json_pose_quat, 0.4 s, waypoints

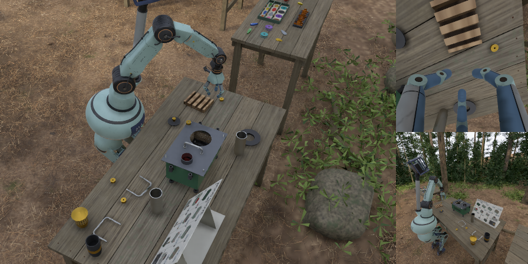R 373 287 155, 0 0 -100, 80 60 0, 46, tips 0 -31 146, 27 15 146, -27 16 147. Base. Camera 955 -1329 1575, -27 65 -71, 90 42 5
{"arm": {"position": [0.373, 0.287, 0.155], "rotation": [0.000, -0.450, -0.893, 0.001], "gripper": 0.046, "thumb": [0.000, -0.031, 0.146], "index": [0.027, 0.015, 0.146], "middle": [-0.027, 0.016, 0.147]}, "base": [0.000, 0.000, 0.000]}

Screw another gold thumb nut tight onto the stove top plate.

{"arm": {"position": [0.376, 0.375, 0.125], "rotation": [0.000, -0.211, -0.977, -0.002], "middle": [-0.028, 0.016, 0.146]}}
